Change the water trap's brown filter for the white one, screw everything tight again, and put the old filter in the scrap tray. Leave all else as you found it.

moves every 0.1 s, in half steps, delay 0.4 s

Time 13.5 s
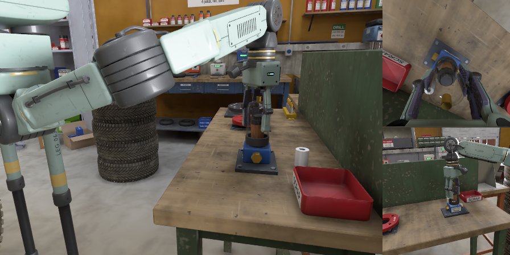C515 R536539411500600500453500588057e474503351

R500500500
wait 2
R500500500500542500500
R500500500500584500500
R500500500500600500500
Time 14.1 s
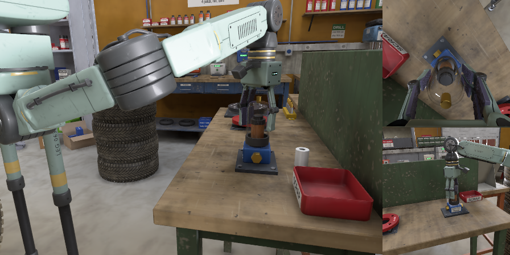C515 R536539412500600500444500583068e474503351

R500500500500600500500
R500500500500602500500
R500498500500602500500
R498500501500604500500
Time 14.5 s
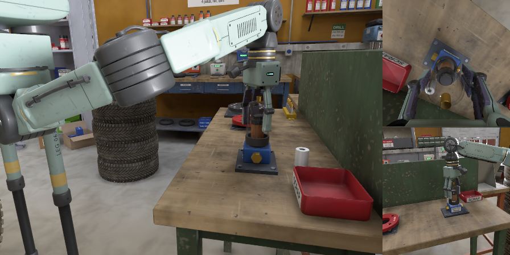C515 R536539412500600500490500599068e473501351

R500500500500602500500
R500500500500602500500
R499500498500602500500
R500500500500602500500
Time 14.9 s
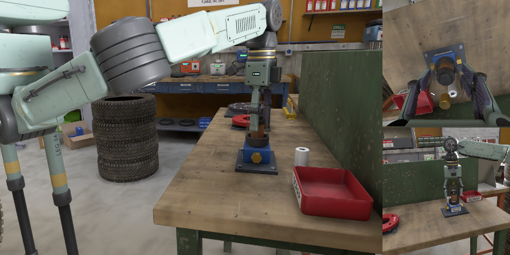C515 R536539412500600500561500579068e472497351

R500500500500602500500
R500498500500602500500e496492501
R500500500500602500500
R500500500500602500500e496496499
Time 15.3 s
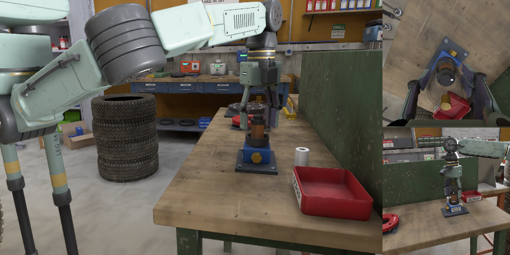C515 R536539412500600500599500515068e470493351

R500500500499602498500e501508498
R500500500499600498500
R500500500500600500500e498494501
R498500501500604500500e501504498
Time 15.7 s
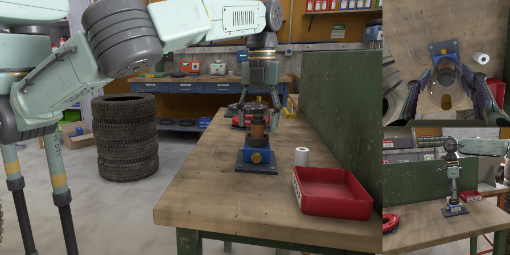C515 R536539412500600500582500442068e470491352

R498500501500596500500
R500500500500558500500
R500498500500520500500
R500500500
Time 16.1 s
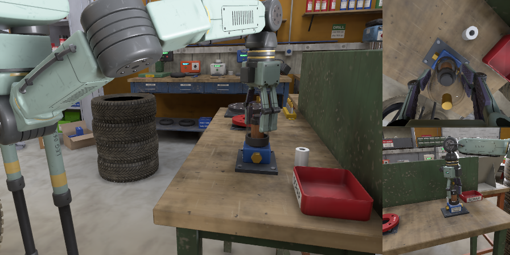C515 R535539412500600500519500402068e470491352

R502502499500500500482
hold
R500500500
hold
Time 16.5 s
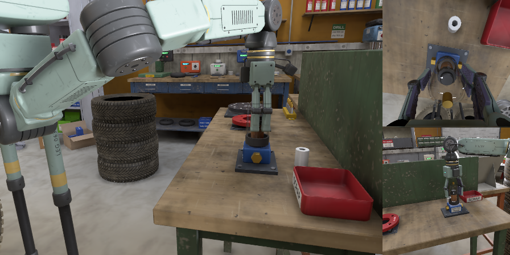C515 R535539412500600500493500400068e469491352

hold
hold
R498500501500500500493
R498500501500500500504
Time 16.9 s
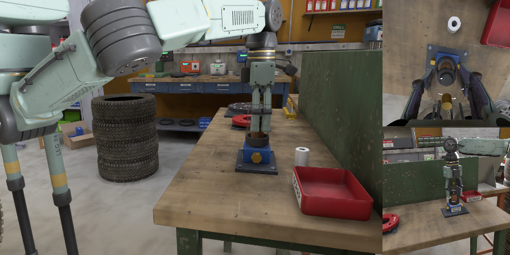C515 R536539412500600499493499400056e469491352

R498500501500492500500
R499500502500458500500
R499500502500420500500
R500498500500402500500
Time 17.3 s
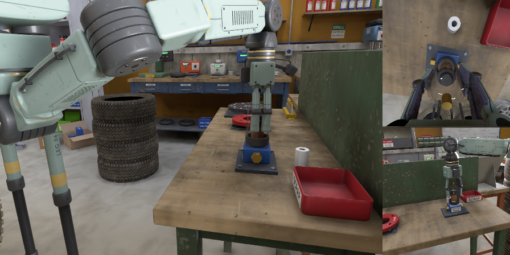C515 R536539412500600499493499400056e469491352

R500498500501398502500
R500498500501398502500
R499498502500398500500
R499498502502396499500
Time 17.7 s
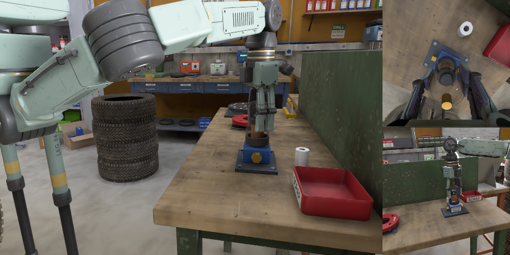C515 R536539412500600500541499409056e471494351

R501498502501396502500
R501498502501400502500
R501498502501398502500
R501498502501398502500
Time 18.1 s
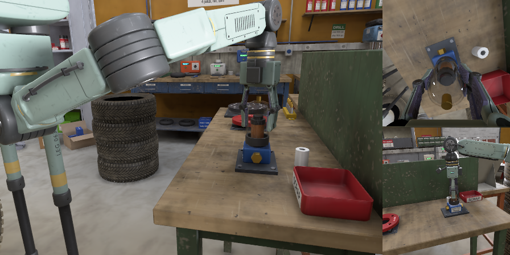C515 R536539412500600500593499463056e472498351

R501498502501398502500e498496501
R501498502501398502500
R501496502501398502500
R501496502501398502500e503504503
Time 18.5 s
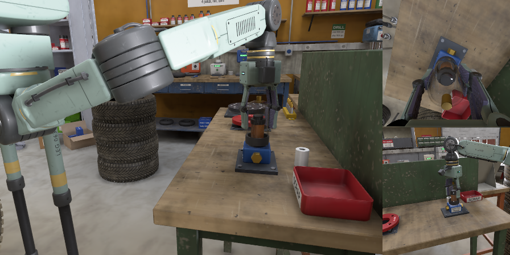C515 R536538412501600499593500536056e474502351

R501494502501400502500e497486505
R499494502498400501500
R499492502498398501500
R499492502500400500500
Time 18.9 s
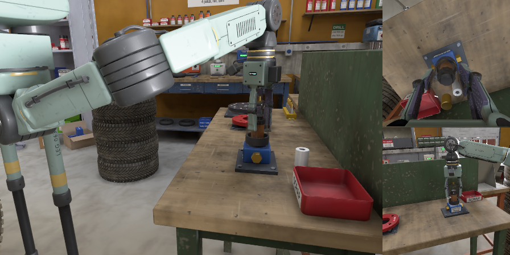C515 R536538411500600500542500591056e473502350

R499492502500404500500
R501494502500440500500
R502500499500480500500
hold
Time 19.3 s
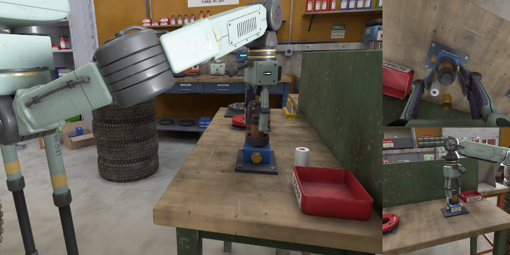C515 R536538412500600500469500595056e474502351

hold
hold
R500486500500512500500
R500470500500528500500
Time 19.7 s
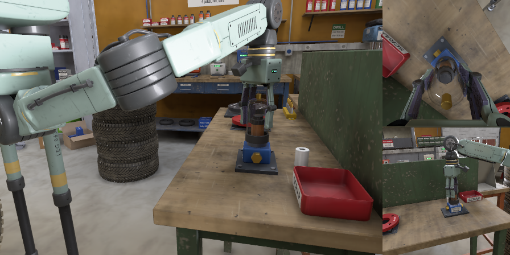C515 R536537412500600500444500583056e474503351

R500444500500552500500
R498422501500574500500
R499414504498582501500
R498424515498580501500
R493452543500584500500
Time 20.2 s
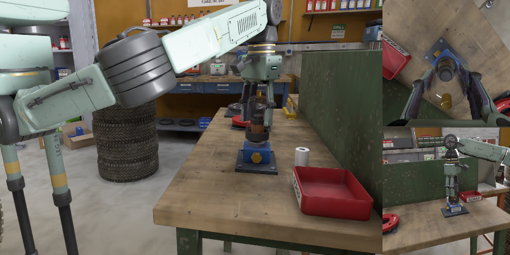C515 R536533412500600500457500590056e474499353

R490482573499590498500
R489516590500594500500
R488540594500602500500
R488560588502606499500e512496536
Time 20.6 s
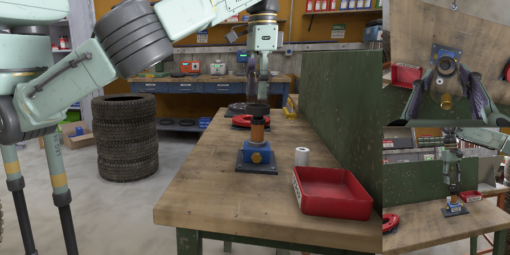C515 R535516414500600500516500599056e473488360

R488570580502606499500
R491582569502606499500e521528523
R492588556502602499500e525540516
R496584538502590499500
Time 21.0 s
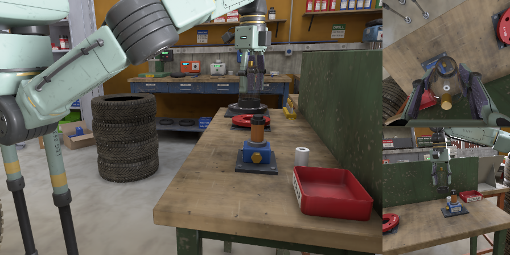C515 R533521433500600499577501563056e475486370

R495572522500576500500
R497560511500556500500
R499544502500532500500e508524492
R499530498502516499500e510530489
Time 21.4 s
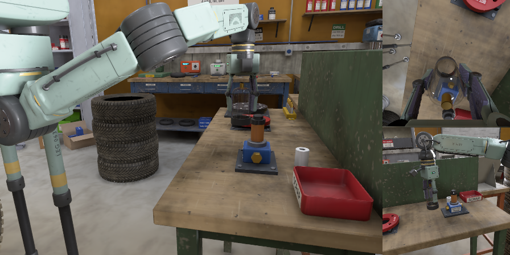C515 R531539447500600500600500491056e480492375

R500518500502506499518e509526494
R502510499
hold
R500500500
